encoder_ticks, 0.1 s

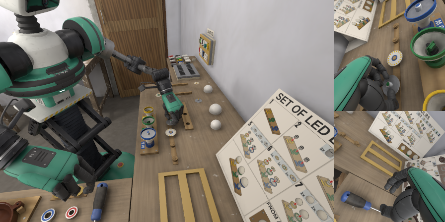R joints 32 43 -1 115 57 -92 -3, 506 -276 955, 1 0 -100, 89 45 1, 32, tips 15 23 124, 24 71 125, 6 70 125, -10 40 66, -22 39 59. L joints 35 44 -34 108 49 -65 4, 523 165 812, 0 0 -100, -84 55 0, 12, tips 18 -28 106, 18 -67 108, 7 -43 74, -10 -40 66, -21 -39 59. Torso joints 225. Base. Camera 797 -351 1297, -40 71 -58, 89 46 -6
2407,2535,2034,3360,2693,1006,2018,32,15,23,124,24,71,125,6,70,125,-10,40,66,-22,39,59,2445,2553,1661,3275,2605,1305,2099,12,18,-28,106,18,-67,108,7,-43,74,-10,-40,66,-21,-39,59,225,0,0,2048

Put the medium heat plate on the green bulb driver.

2407,2535,2034,3360,2693,1006,2018,32,15,23,124,24,71,125,6,70,126,-10,40,66,-21,39,59,2444,2553,1661,3275,2605,1306,2099,11,18,-30,106,18,-64,108,7,-43,74,-10,-40,66,-21,-39,59,225,0,0,2048
